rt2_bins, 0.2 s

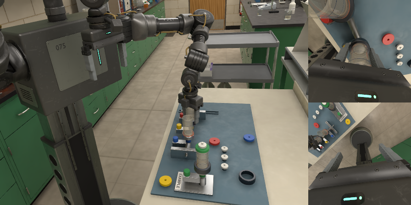R 315 -33 493, 0 0 -100, 0 -100 0, 110. L 333 378 111, 0 0 -100, 98 -18 0, 59. Camera 873 -485 738, -58 67 -46, 78 62 -9

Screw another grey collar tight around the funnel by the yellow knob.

0 128 128 128 128 128 128 0 128 128 128 128 128 38 135
